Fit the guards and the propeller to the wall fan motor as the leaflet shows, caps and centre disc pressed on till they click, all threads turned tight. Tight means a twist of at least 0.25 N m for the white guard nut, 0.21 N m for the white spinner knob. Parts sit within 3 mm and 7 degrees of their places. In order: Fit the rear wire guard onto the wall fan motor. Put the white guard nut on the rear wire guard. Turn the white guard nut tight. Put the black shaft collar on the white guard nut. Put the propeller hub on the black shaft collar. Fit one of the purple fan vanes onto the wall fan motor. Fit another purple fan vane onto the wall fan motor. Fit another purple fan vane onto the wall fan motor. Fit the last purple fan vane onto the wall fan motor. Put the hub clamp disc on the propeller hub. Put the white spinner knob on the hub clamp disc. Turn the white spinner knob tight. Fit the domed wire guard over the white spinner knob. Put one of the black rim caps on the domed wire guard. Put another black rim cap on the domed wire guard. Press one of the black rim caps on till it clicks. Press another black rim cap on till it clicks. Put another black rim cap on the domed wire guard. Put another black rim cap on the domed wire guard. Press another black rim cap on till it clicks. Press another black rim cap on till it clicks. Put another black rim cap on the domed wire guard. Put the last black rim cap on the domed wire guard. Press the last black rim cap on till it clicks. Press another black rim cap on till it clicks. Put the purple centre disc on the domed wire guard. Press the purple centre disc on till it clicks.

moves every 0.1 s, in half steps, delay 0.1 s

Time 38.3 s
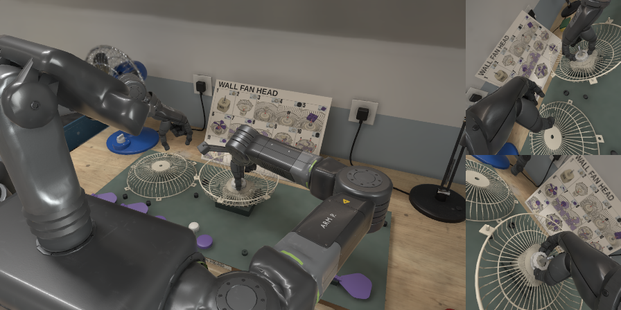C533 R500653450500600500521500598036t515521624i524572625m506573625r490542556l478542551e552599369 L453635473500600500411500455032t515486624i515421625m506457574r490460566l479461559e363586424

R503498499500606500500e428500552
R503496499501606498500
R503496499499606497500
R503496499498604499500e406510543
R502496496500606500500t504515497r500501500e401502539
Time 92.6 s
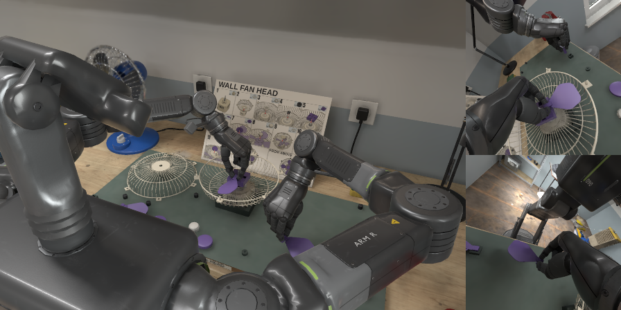C533 R526650397497600499427498432000t515537624i516557625m507545563r490543556l478542551e571594347 L498644446501600493408504540000t515464624i516442625m507455563r490458556l478458551e406595432

R472468544505570498500e508480484 L496480498t501502500i500498500
R473472542506570496500e507474486 L495464497t500506500i499494500m500500502r500501501l500501501
R473474542507570495500 L479466497502506501500m500499504r500501504
R473476542506570496500 L458478495502514501500m500501507l501502505
R472478544504570495500 L429490495500526500500t500502500m500501504r500501503l500501503
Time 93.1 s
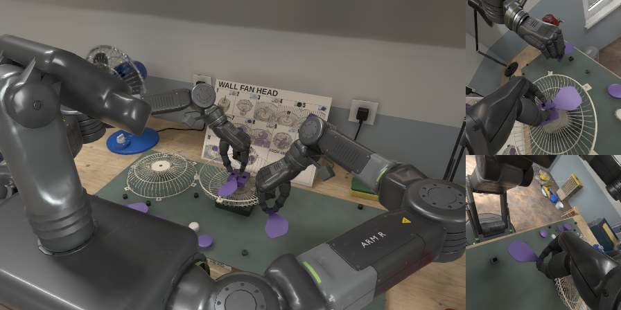C533 R520642410502600505400503491000t515537624i516557625m507545563r490543556l478542551e572588343 L497639446501600493409504541009t515469624i515437625m507455565r490458558l478459552e404592432

R472478544503570493500e492460503 L408498493501538498500m500503505r500501506l501501506
R469478545503570493500e487450509 L394502493501548498500m500501504e445508500
R470480543503570495500e481448515 L393504491501554498500m500500505l501501504e452506499
R472480544503570495500e470440525 L393504491501560498500m500500502r500500502e460506496
R474484545502570492500e458436535 L392508490500564500500m499499502e463510498
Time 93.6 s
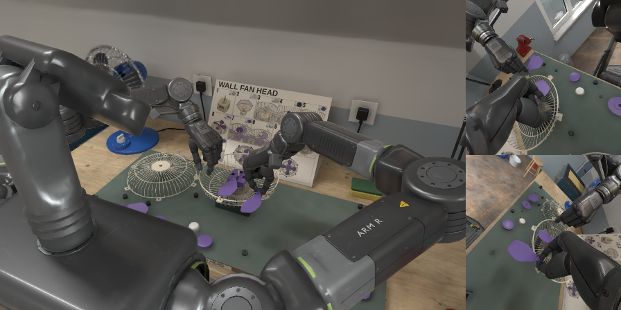C533 R513636422510599502416507554000t515537624i516557625m507545563r490543556l478542551e570578344 L473638444500600495430504571010t515471624i515435625m507457572r490460565l479461559e390594432

R472484549502570492500e446434543 L393508491500564500500e467506495
R471486550501570494500e434438550 L393510491498566499500e467506495
R471486550499570493500e425444555 L395512492498566499500e466506492
R470488552498570495500e415456561 L395516492500564500500e461506492
R470490557498570495500e409474565 L396520490500560500500e457496488
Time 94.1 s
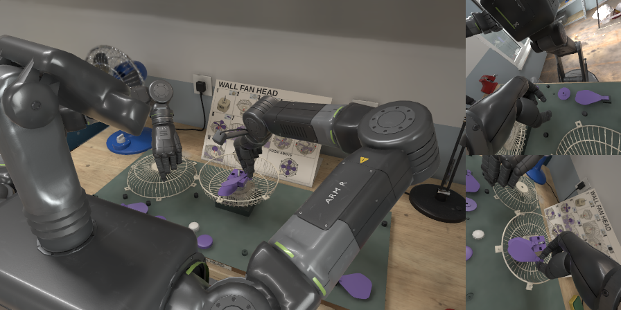C533 R506633435514599493468511594000t515537624i516557625m507545563r490543556l478542551e554561356 L444641442499600495483504598011t515471624i515435625m506456574r490460566l479461559e379596430

R469496560496570494500e411504570 L399526489499556502500e455480487
R466508561495570496500e407524573 L405532490498550499500e456468485
R469524554497564496500e407534568 L420538490498542499500e465468485
R482536533499544497500e440538546 L444540491499530502500e480480490
R496538509499524497500e479540525 L472536493499520502500e495496497
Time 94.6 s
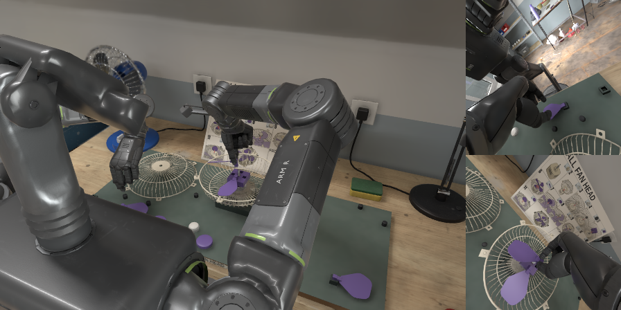C533 R497634452509598481531515594000t515538624i516557625m507545563r490543556l478542551e530562374 L418650440499600495531505595011t515471624i515435625m506456574r490460566l479461559e367590426

R504524497e498530513 L492520494
Re500512504
R502498496
hold
hold
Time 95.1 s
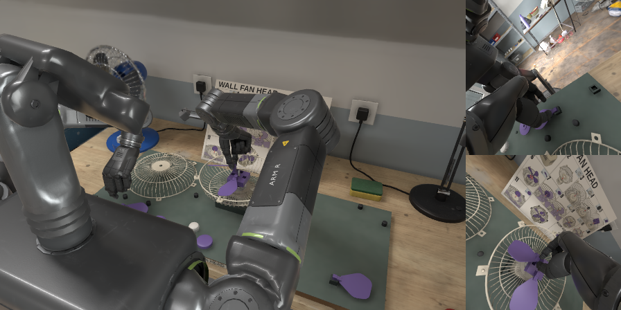C533 R496640453508598480541515590000t515537624i516557625m507545563r490543556l478542551e528568378 L414655439498600495540505592011t515471624i515435625m506456574r490460566l479461559e366590426

hold
R502498496 L504498497
hold
L504498497
hold
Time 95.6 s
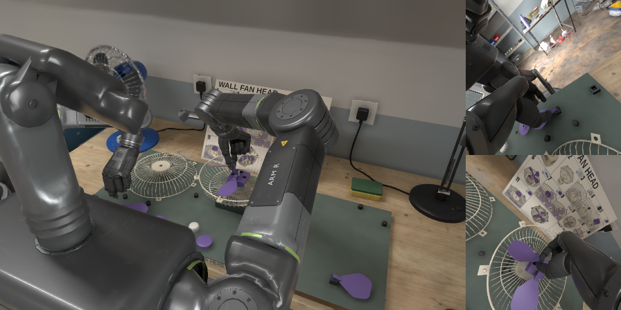C533 R496640453508598480541516590000t515537624i516557625m507545563r490543556l478542551e528568378 L414655439498600495539505592011t515471624i515435625m506456574r490460566l479461559e366590426

hold
R497504496499506502500 L501512498
R497510496496510503500 L501526498
R499510497 L501536498
R501504498497502501500 L501538498503498499500
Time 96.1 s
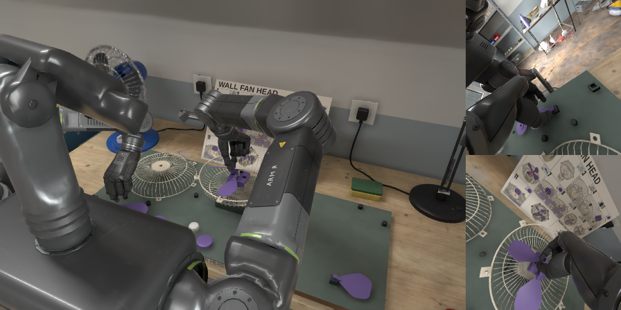C533 R495641453506597478544518588000t515537624i516557625m507545563r490543556l478542551e527569379 L414659440498600495539506592011t515471624i515435625m506456574r490460566l479461559e367591426

R501500498500502500500 L500534496
R500498500500504500500 L500526496500500500500t500498500i500503500
R499498502 L500512496t500496500i500505500
R498500504502502501500 Lt500496500
R501500498512502503500 L501498498t500496500i501505500
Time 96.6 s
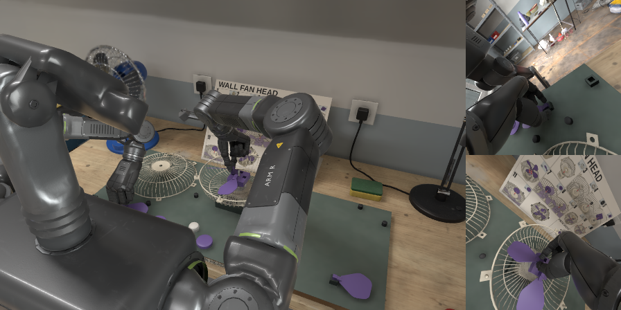C533 R495642454505597477546518587000t515537624i516557625m507545563r490543556l478542551e525570379 L414666439498600495539505592007t515469624i515438626m506456574r490460566l479461559e367595427

R504498491522502506500 Lt500496500i501505500
R506498487524500510500 Lt500496500i500501500
R505500489524498510500 Lt500498500
R503504488524498510500e545508480 Lt500496499i501507498m500500499r500500499
R504504487522498509500e544512481 Lt500495498i501509497m500500497r500500497l500499498
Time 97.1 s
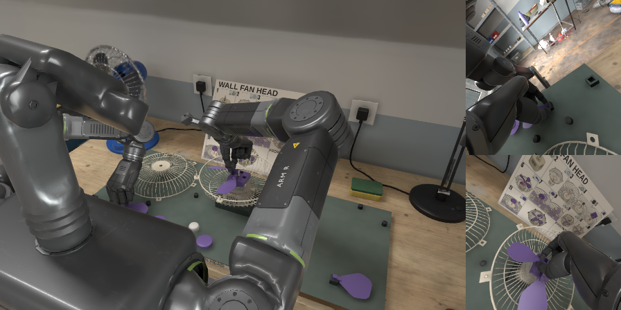C533 R495642453499600496546504589000t515537624i516557625m507545563r490543556l478542551e533568375 L414666439498600495539505592002t515465624i516440626m506456574r490460566l479461559e367595427

R503502490515498505500 Lt500494498i501509498l500500498
Lt500494498i501509497m500500497r500500497l500500497
Lt501493498i502510497m500500497r500500497l501500498
Lt501491497i502511496m500500497l501499498
L501496498t501490497i502512496m500500497r500499497l501499498
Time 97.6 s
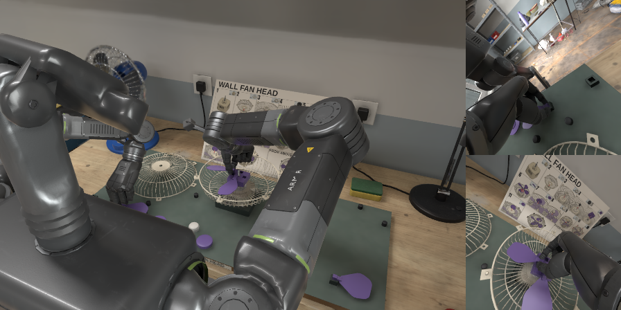C533 R495643452496600505545497589000t515538624i516557625m507545563r490543556l478542551e539569373 L414666439498600495539505592000t515464624i516443625m506456570r490460562l479461556e367595427

R502500496 L501480498t501489496i502513495m500500497l500499498
R502502496500498500500 L501460498
R502502496 L504440500502494501500t501487495i502514494m500500497r500499498l500499498e493472497
R503502495t502511496i502489496 L507426499502488501500t502486495i503515494r500499497e493468497
Rt501504499i501496499e499502502 L511410501502484501500m500500497l500499498e494464495
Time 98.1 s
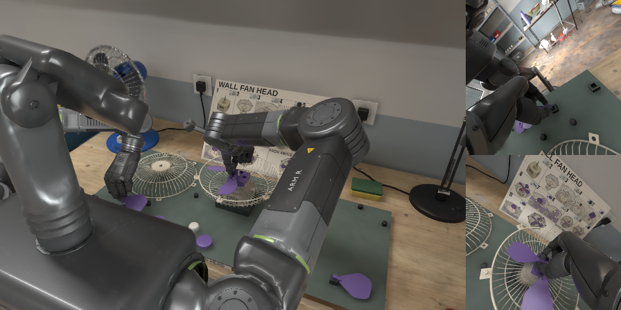C533 R496644452496600505544498590000t515538624i516557625m507545563r490543556l478542551e539569373 L415657440498600496536505593000t515464624i516444625m506456566r490459559l479459553e366592426

Rt500499500i500501500 L518400504504480502500e500460496
Rt500499500i500501500 L526400506504476502500i502514495m500499498r500499499e506458496
R501494498t500498500i500502500 L533400505504474502500
R501478498t500498500i499502500 L541402507504472502500
R502460496t500494500i499506500m500500502r500499501l500499501 L548404507505470503500
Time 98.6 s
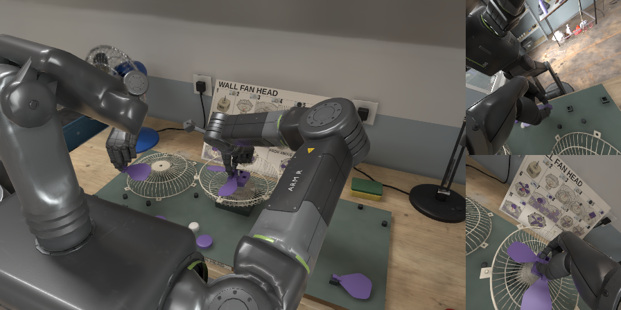C533 R496643451496600505544498590003t515535624i516559626m507545563r490543556l478542551e539569373 L421630442497600499515502599000t515464624i517444625m506455563r490457557l478458552e367581425

R503446493t500494500m500501504r500499504l500500503 L556412507505468503500e540458504
R505436489m500499506l500499504 L565416507503466504500e549458504
R514418480m500499503r500499507l501497504 L573422511505466504500e558460504
R525406467t500499500m500498505l501498505 L579430511505466503500e564460502
R536408453m499499505r500499505 L586438510505466503500
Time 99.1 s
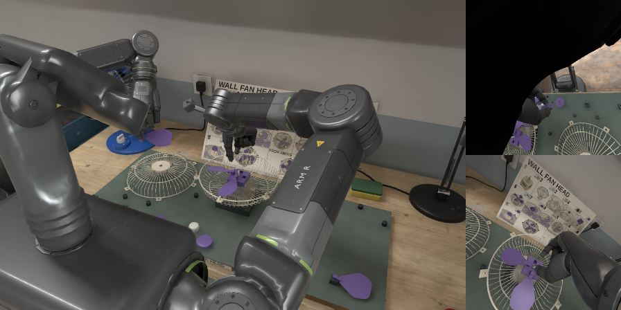C533 R498626449496600505544497590011t515529624i515565626m507544568r491541562l478540556e541562368 L438608445494600501484498599000t515464624i517444625m506455563r490457557l478458552e378570426

R543416443499500497500m499500505e539458439 L590446510505464504500
R549424435l500500502e542462431 L597456511505464504500
R552434430e546472427 L600468513505466504500
R557444423m500500501e553484419 L604480515505464504500
R562456419e552492416 L602492514503464504500
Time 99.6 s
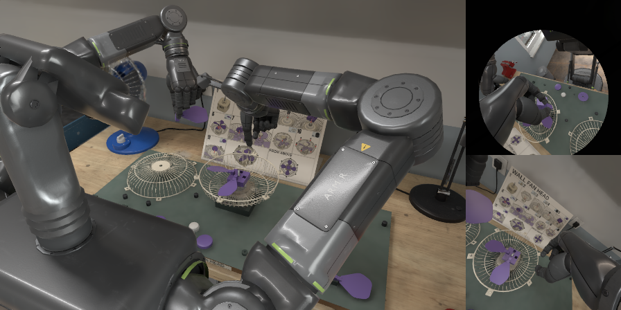C533 R512604430497600505544497590011t515529624i515565626m506544574r491540566l479539560e555551346 L467595450489599502450493586000t515464624i517444625m506455563r490457557l478458552e406562425

R563464415499498497500 L604504515503466504500
R563474415 L600518513502468505500
R559488420 L589532510502470505500t503485495l500500499
R553498428 L576540508503474504500
R548504432499500497500e532530424 L562550505503476504500
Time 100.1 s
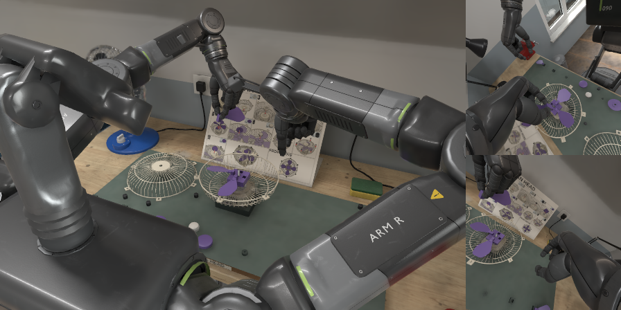C533 R528599410498600506543496590011t515529624i515565626m506543574r491540566l479539560e567553326 L490600453484599498429490569000t516464624i517444626m506455563r490457556l478458551e431568420

R548514432e528536423 L543552503503480504500
R544518437 L517532502502488501500e526522488
R525510461
hold
hold
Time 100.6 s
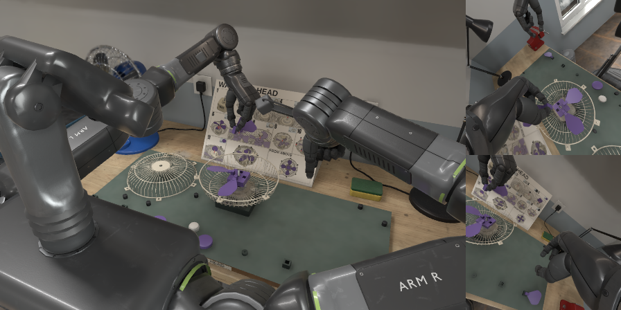C533 R539602396499600506543495590011t515529624i515565626m506543574r491540566l479539560e575563307 L499608453483598497421488560000t516463624i517444626m506455563r490457556l478458551e446576413

hold
hold
hold
R497498496
hold
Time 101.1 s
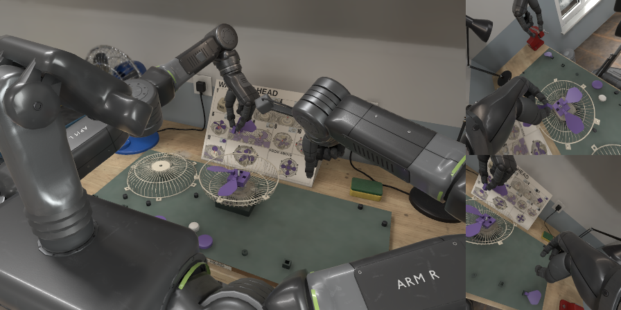C533 R538602396499600505543496590011t515529624i515565626m506543574r491540566l479539560e575563308 L499608454483599497421488560000t516463624i517444626m506455563r490457556l478458551e446576413

Lt503486495i501515494
R496496500
hold
hold
R503514490 L503520499500498500500e452498535
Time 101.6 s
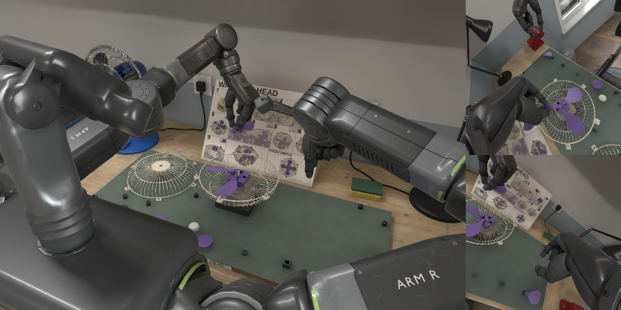C533 R538602396499600505543496590011t515529624i515565626m506543574r491540566l479539560e574563308 L499608454483599497421488560000t517464624i516444625m506455563r490457556l478458551e447576412

R510532483 L507542499499492502500e434508548
R518554476499500497500 L508568502499486502500
R524568469 L517584502501480503500
R530578466 L517594502501476503500
R534580467 L513588500499478502500
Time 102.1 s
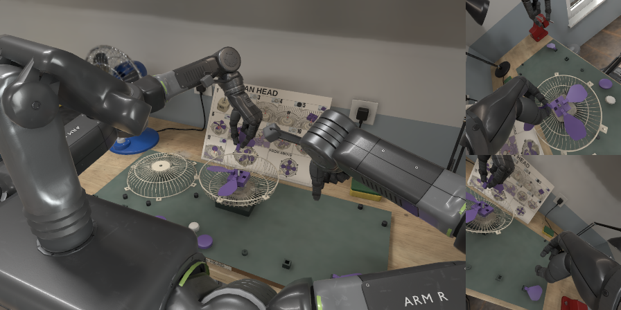C533 R543616391500600505543496590011t515529624i515565626m506543574r491540566l479539560e578571302 L502625454481598495415486550000t517464624i516444625m506455563r490457556l478458551e436581421

R537582474499500497500 L504572500500484500500
R541580480 L498550499500490500500
R538580481 L494526499
R535582477501500498500
R526578470
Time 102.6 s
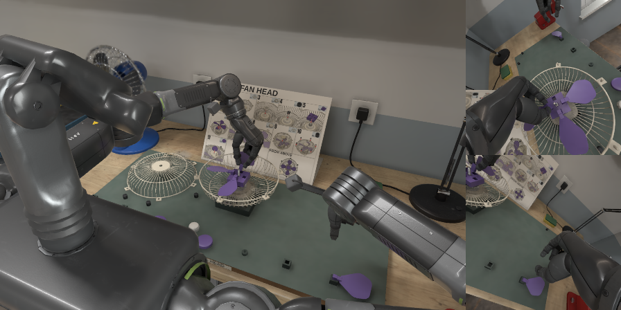C533 R555639384501600504543496590011t515529624i515565626m506543574r491540566l479539560e580587290 L503640454480598492410485540000t517464624i516444625m506455563r490457556l478458551e431589425

R513570464499500497500
R498554468
R490536475501500498500 L496498500t501486495
R489516486
R494504495
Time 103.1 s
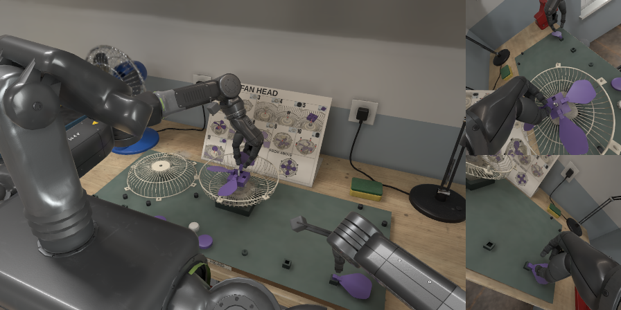C533 R557654377503600504543495590011t515529624i515565626m506543574r491540566l479539560e578595282 L503640454480598492410485541000t517464624i516444625m506455563r490457556l478458551e431589425

hold
hold
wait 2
R497496501
L494496499
hold
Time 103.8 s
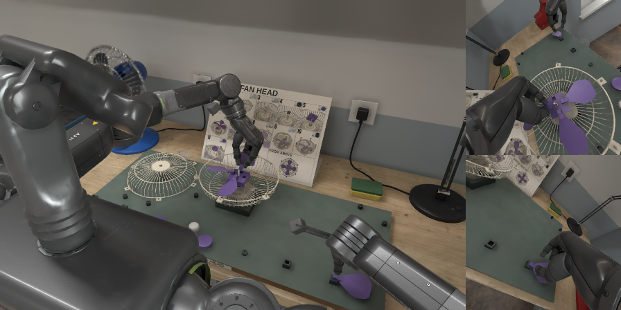C533 R557654377503600504543495590011t515529624i515565626m506543574r491540566l479539560e578595281 L503640454480598492410485541000t516464624i516444625m506455563r490457556l478458551e431590425

R496498500
hold
Lt500486496
R496504498500498500500 L498500499499504502500
R496518498500496500500 L502504501496512505500
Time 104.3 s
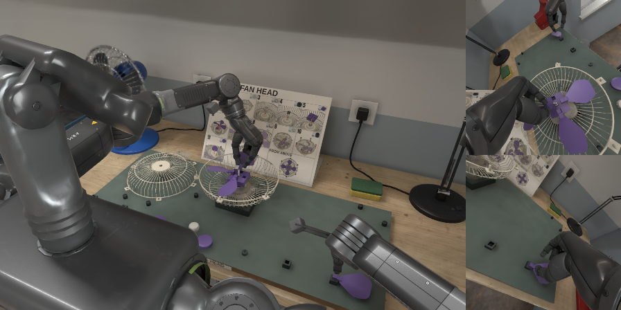C533 R556654377503600504543495590011t515529624i515565626m506543574r491540566l479539560e578595282 L503640454480598492410485541000t516464624i516444625m506455563r490457556l478458551e430589425

R496532498500496500500 L503504499494514504500
R497538501 L502502496
R497536501502498501500 L498502499
R496530500 L497502501500502500500
R496520500t500504500i500494500 L498500499e547508467
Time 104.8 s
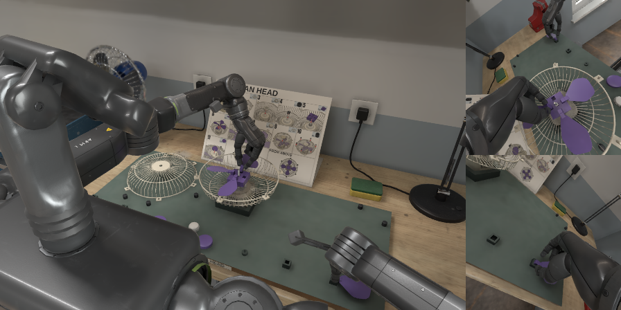C533 R556663377502600505540495591011t515529624i515565626m506543574r491540566l479539560e578595283 L504641454478597491413485548000t515464624i516444625m506455563r490457556l478458551e441592419

R498508499 L500498496502502501500
Rt500504500i500494500
Rt500504500i501494500
R496498500t500504500
Rt500504500i500499499
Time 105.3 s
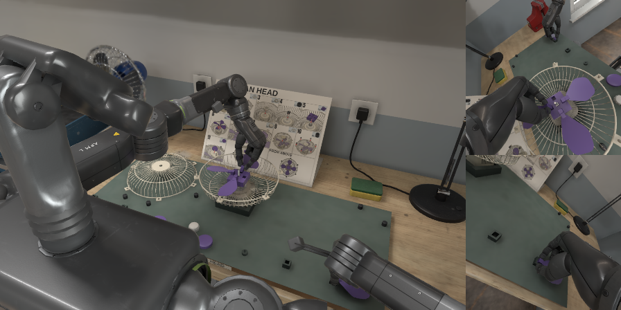C533 R556666377502600505540495591004t515533624i516559626m506543574r491540566l479539560e579596284 L504641454477597491414484549000t515464624i516444625m506455563r490457556l478458551e447593415

Rt501503499i501494498l500500499
Rt501509497i502489496m500500497r500500498l500500498 L498498499500498500500e483496512
Rt501509497i502488497r500500497l501500497 L496498498501492498500e441488538
Rt501510497i502488496m500500497 L490498497502488496500
Rt501511497i502487496m500500497r500500497l501500497 L488498497500490496500
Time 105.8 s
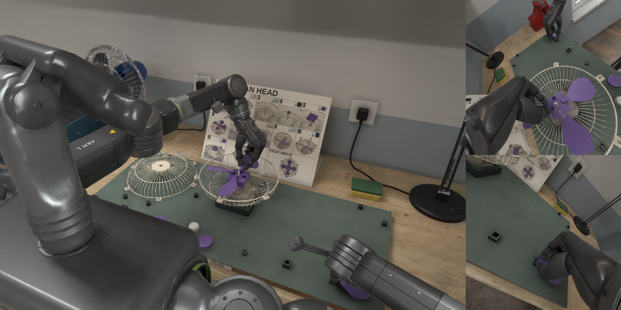C533 R556666377502600505540495591000t515535624i516556625m506544572r491540564l479539558e579595284 L505641454477597491413484547000t515464624i516444625m506455563r490457556l478458551e441592419

Rt501512496i502487495m500500497r499500497 L493498497500494496500
Rt502513496i502486495m500500497l500500498 L497500496500498496500
Rt502514495i503485494m500500497r500500497l500500498 L501500498502502496500
L502500501502504496500
Rt502515495i503484494m500500497r500501497l500501498 L503498499500504496500
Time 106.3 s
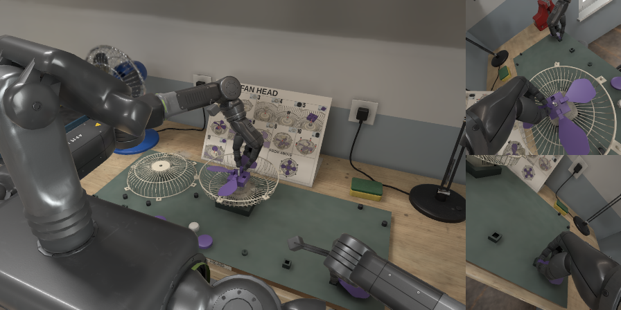C533 R556666377502600505540494591000t515536624i516555626m506544568r490540560l479539555e579596284 L504642454481598491411486543000t515464624i516444625m506455563r490457556l478458551e432590424

L500498500501502494500
Rm500500497l500501498 L496500500505502489500
L490500497505500485500
Rm500501498r500501499l500501499 L488500497506500483500
L488502497507500481500
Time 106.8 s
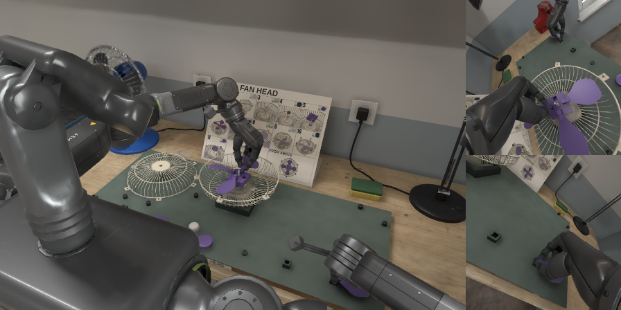C533 R556666377502600505540494591000t516536624i518555626m506544564r490541557l478541552e579596284 L504642454489599494411492544000t515464624i516444625m506455563r490457556l478458551e426591427

L489502495506498478500
Rr500501499 L489500495506496478500
L491500496
hold
hold
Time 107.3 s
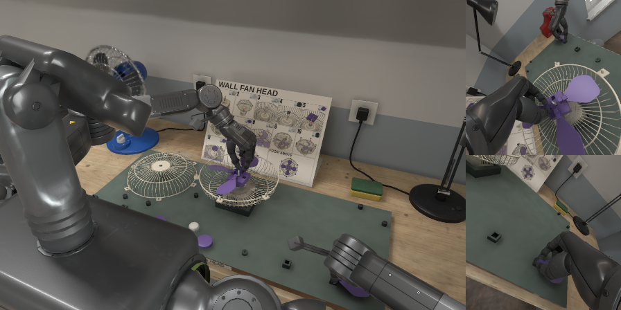C533 R556666377502600505540494591000t516536624i518555626m506545563r490542556l478541551e579596284 L503643454505600500410504543000t515464624i516444625m506455563r490457556l478458551e412593431

R496482498 L496500498
R494462504 L496502498500498500500t503486495
R484448523 L494502499
R474444545499500502500t503514495i501483493r499501500e514478558 L494502499t502489496i502511496
R458446564496500505500e516468586 Lt500496499i501504499
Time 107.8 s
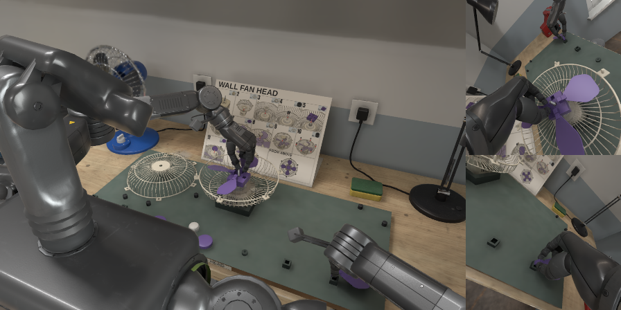C533 R555660379502600505540495591000t514536624i519555626m506545563r490542556l478541551e579594285 L502643453505600500409504542000t515464624i516444625m506455563r490457556l478458551e411593431

R444448575495500506500 L498500499t499501500i500499500
R439450580495500506500 Lt500501500i500499500
R440452582496500509500 L496492498t500502500i500498500
R441456585496500509500 L496478498t500502500e503482499
R441458585496500509500t505514495 L494460499t500506500i499494500m500501502r500501501l500501501
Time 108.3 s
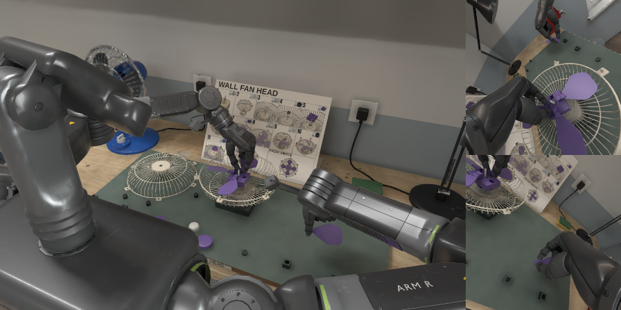C533 R541646399495600501540501591000t515536624i520555626m506545563r490543556l478541551e580584313 L502644454505600500409504542003t515466624i516442626m506455563r490457556l478458551e411593431

R441460585496500509500 L482452505i499493500m500500502r500502504
R440464587496498509500 L464456509m500501504r500501504l501502505
R438468588497498507500e456474592 L432470521499498502500m500501507r500503504l501501504
R438470588497500507500e450480589 L407484531500498504500r500501506
R436474587498500508500e445488587 L397494535500500504500m500499504l501501503
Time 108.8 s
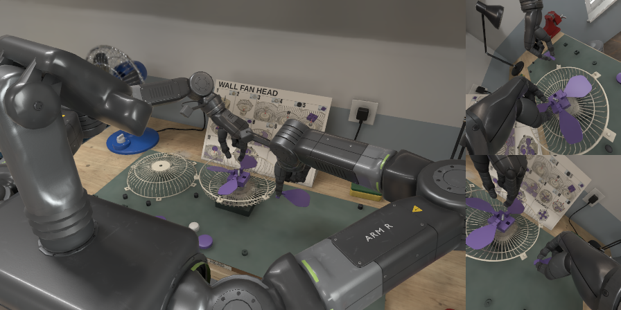C533 R526637423487599495539509592000t516536624i520555626m506545563r490543556l478541551e571576341 L495634456504600500409504542011t515471624i515435626m506456568r490459561l478460555e405587431

R434482586498500508500t505514495i499483492e440494582 L403502531500500504500m500500502
R437496580497500507500 L424506523498500504500m500500502l500501503
R442512570497500505500 L447504517498500504500m500501503r500500501
R462530542i502486494 L474502508m500500502
R483536516 Ll500499501
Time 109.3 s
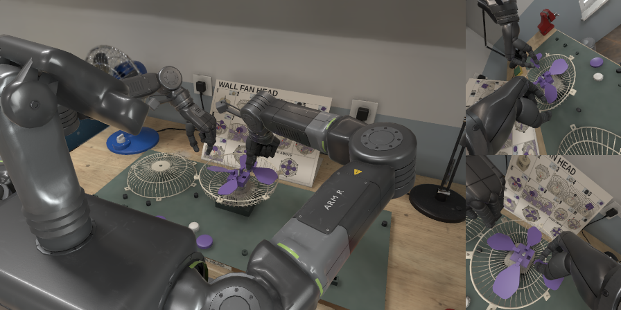C533 R508635446480598491538516591000t519535624i516554625m506545563r490543556l478541551e555575363 L472635464501600499409501541012t515472624i515434626m506456573r490460566l479462558e390588431

R498524499502500501500
Rt500516495
hold
hold
hold
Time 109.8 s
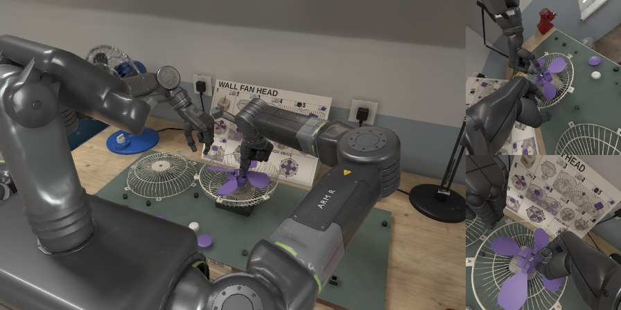C533 R506640448480598492538516591000t519535624i516554625m506545563r490543556l478541551e553579366 L471635464500600499409501541012t515472624i515434626m506456574r490460566l478461559e389588431

hold
Rt500515495i503485494 L502498496
R504498497
L502498496
hold
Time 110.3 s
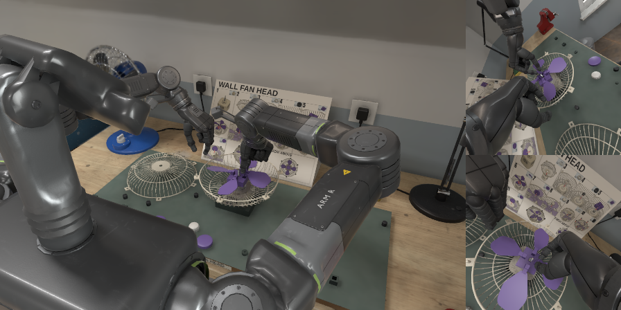C533 R506640448480598492538516591000t518535624i517555625m506545563r490543556l478541551e553579366 L471635465500600499409501541012t515472624i515434626m506456574r490460566l478461559e389588431

Rt499515495
hold
R499500497502496501500
R500506496503488499500
R502506496503486499500
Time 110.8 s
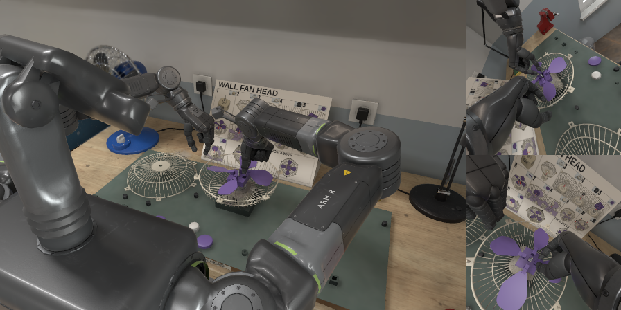C533 R506640448480598492537515592000t516535624i518555625m506545563r490543556l478541551e553579365 L471635465500600499409501541012t515472624i515434626m506456574r490460566l478461559e389588431

R502504496
R503502499t503515495i501484494
R504500500500498500500
R504500500500496500500
R507500499500496500500
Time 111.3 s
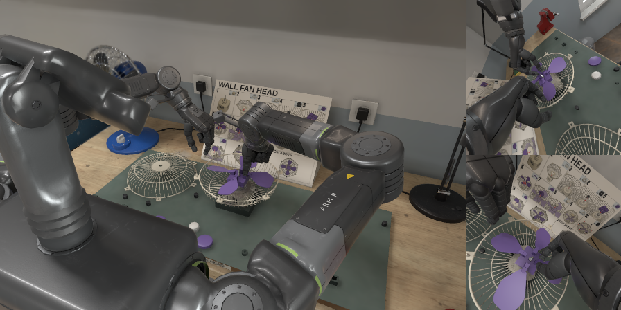C533 R506642449481598492531514594000t516535624i516555626m506545563r490543556l478541551e554580365 L471635465500600499409501541012t515472624i515434626m506456574r490460566l478461559e389588431

R504500497503498495500
R497498496507500486500
R492498494509500478500e481478511
R492500494510500476500e479476512
R491500496510500476500
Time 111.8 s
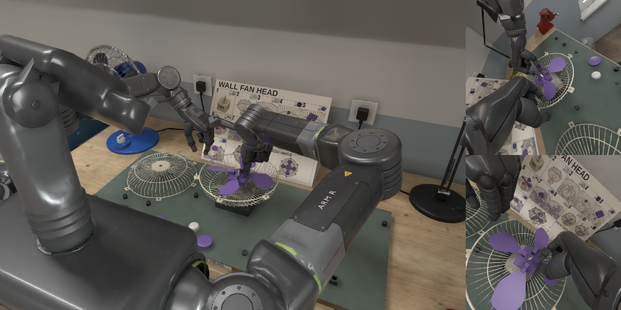C533 R507642448490599495530508595000t517535624i516555626m506545563r490543556l478541551e553578366 L471635465500600499409501541012t515472624i515434626m506456574r490460566l478461559e389588431

R490502493510502476500
R492502494508504479500t501514495i503484493
R495500496
R499498497501500498500
hold
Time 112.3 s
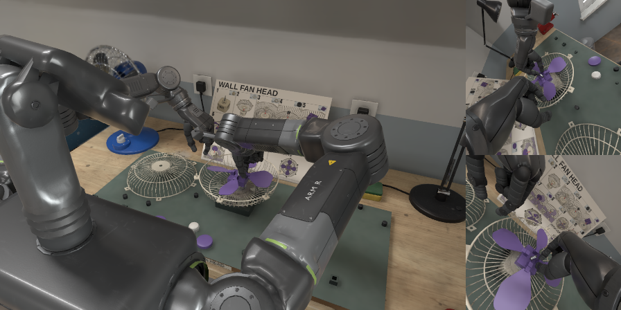C533 R505643448508600502532496595000t517535624i516554625m506545563r490543556l478541551e548575369 L471635465500600499409501541012t515472624i515434626m506456574r490460566l478461559e389588431

hold
hold
R500500496
R500502496
R499502497500494500500t500516495
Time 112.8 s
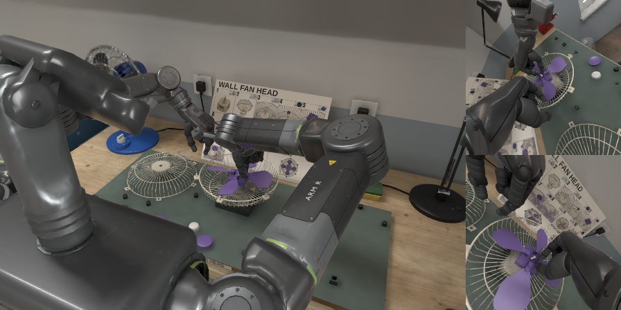C533 R505643448508600502532496595000t517534624i516554625m506545563r490543556l478541551e548575369 L471635465500600499409501541012t515472624i515434626m506456574r490460566l478461559e389588431

R501502498500488500500
R501500498500490500500
R501500498t500511496i502488495
Rt500504499i501496499
R502500496t500499500i500501500
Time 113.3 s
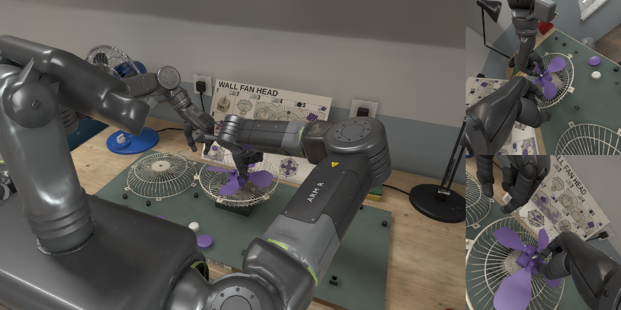C533 R505644448508600502526496597000t516535624i516554625m506545563r490543556l478541551e549576368 L471635465500600499409501541012t515472624i515434626m506456574r490460566l478461559e389588431

Rt500499500i500501500
Rt500498500i500501500
Rt500498500i500502500
Rt500494500i499507500m500500502r500499501l500499501
Rt499492500i499509500m500500504r500500503l500499504
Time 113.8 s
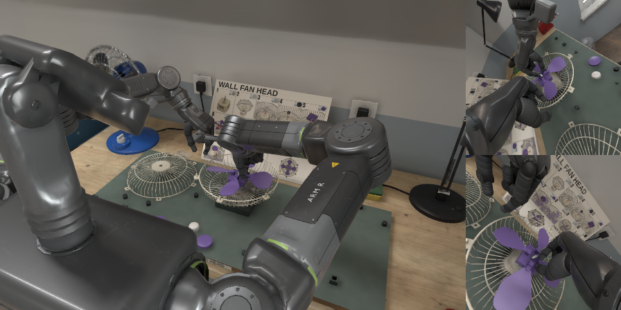C533 R505644448508600502526496597004t516532624i516557626m506545563r490543556l478541551e549576368 L471635465500600499409501541012t515472624i515434626m506456574r490460566l478461559e389588431

Rt499492500m500499504r500500504l500499503
Rm500499507r500499503l501498504
Rt499497500m500500504r501497504l501498503
Rm500501504r500498504l501499503
R499496497t499500500m500500502r500498503
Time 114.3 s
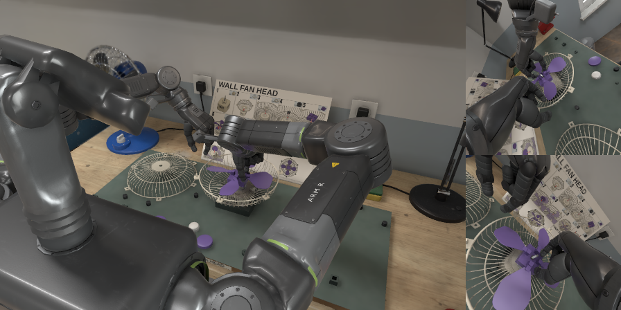C533 R505644448508600502526496597016t515524624i515566626m506544570r490541561l478539556e549576368 L471635465500600499409501541012t515472624i515434626m506456574r490460566l478461559e389588431

R499484497m500500502r500500502l501500502
R499472497t500503500m500500502r500500502
R501468498t500504500m500500502
R502470496l500501501
R502482496t500503500r500500501
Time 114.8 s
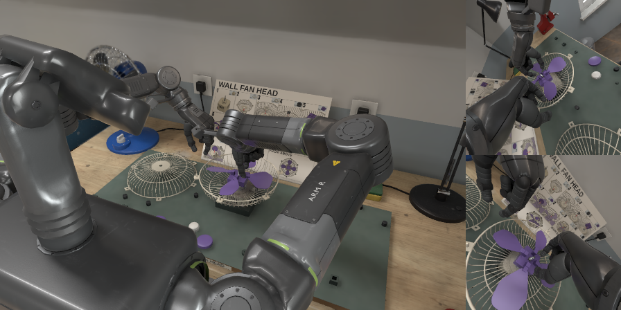C533 R505640448508600502526496597015t515526624i515566626m506544573r490540565l479538559e549574368 L471635465500600499409501541012t515472624i515434626m506456574r490460566l478461559e389588431

hold
R501498498t500501500
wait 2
Rt500496501i499505501
Rt500484502i499518502
Rt500470501i499531500
